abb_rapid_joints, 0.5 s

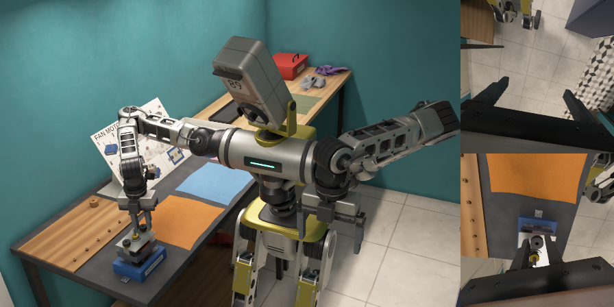R joints 32 98 -34 136 -87 84 -158, 275 -342 127, 0 0 -100, -35 94 0, 30. L joints -16 134 36 107 134 -89 37, 364 270 335, 0 0 -100, 0 100 0, 110. Torso joints 427. Base. Camera 1119 473 970, -76 -44 -47, -46 88 -7
T_ROB_R: MoveAbsJ [32.3,97.7,-34.2,136.2,-86.7,84.2,-158.4], vmax, fine, tool0;
T_ROB_R: g_MoveTo 29.9;
T_ROB_L: MoveAbsJ [-15.7,133.7,35.8,106.6,133.7,-89.4,36.5], vmax, fine, tool0;
T_ROB_L: g_MoveTo 110.0;
Set_torso [427.3];
Set_base [0.0,0.0,0.0];

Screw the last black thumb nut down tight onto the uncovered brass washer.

T_ROB_R: MoveAbsJ [32.3,97.7,-34.2,136.2,-86.7,84.2,-166.5], vmax, fine, tool0;
T_ROB_R: g_MoveTo 21.9;
Set_base [-0.1,0.0,0.0];
